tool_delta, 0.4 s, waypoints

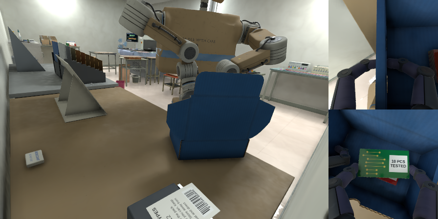R 153 289 532, 26 85 -46, -87 0 -49, 94, tips 0 -55 147, 0 56 147. L 296 343 541, 14 82 -56, -98 4 -19, 4, tips 0 12 129, 0 -9 130. Base. Camera 352, 3 38 93, 100 -8 0

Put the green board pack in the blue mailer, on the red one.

R485500523500500500485t500516500i500477500 L500500501500500500496t500488493i500520485 B500500500
